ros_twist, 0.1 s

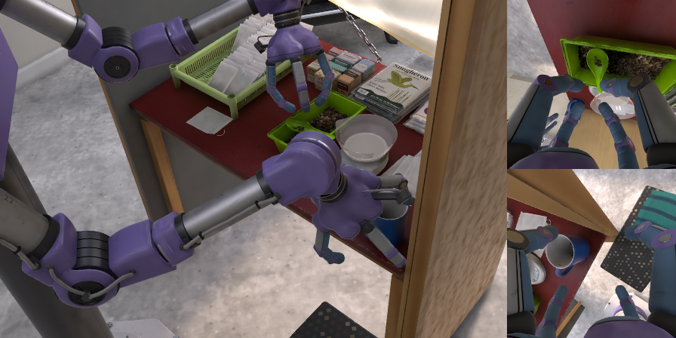R 703 -244 120, 46 11 -88, -86 -19 -48, 148, tips 0 -84 179, 84 0 179, 0 84 179, -84 0 179. L 688 146 140, 3 -47 -88, 18 87 -46, 46, tips 0 33 179, 32 0 178, 0 -32 178, -32 0 178. Camera 414 -888 969, 9 71 -69, 97 -22 -10

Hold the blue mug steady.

right_twist: {linear: {x: 0.000, y: 0.000, z: 0.000}, angular: {x: 0.00, y: 0.00, z: 0.00}}
right_gripper: {position: 0.148}
right_thumb: {thumb_x: 0.000, thumb_y: 0.000, thumb_z: 0.000}
right_index: {index_x: 0.000, index_y: 0.000, index_z: 0.000}
right_middle: {middle_x: 0.000, middle_y: 0.000, middle_z: 0.000}
right_ring: {ring_x: 0.000, ring_y: 0.000, ring_z: 0.000}
left_twist: {linear: {x: 0.000, y: 0.000, z: 0.000}, angular: {x: 0.00, y: 0.00, z: 0.00}}
left_gripper: {position: 0.046}
left_thumb: {thumb_x: 0.000, thumb_y: 0.000, thumb_z: 0.000}
left_index: {index_x: 0.000, index_y: 0.000, index_z: 0.000}
left_middle: {middle_x: 0.000, middle_y: 0.000, middle_z: 0.000}
left_ring: {ring_x: 0.000, ring_y: 0.000, ring_z: 0.000}
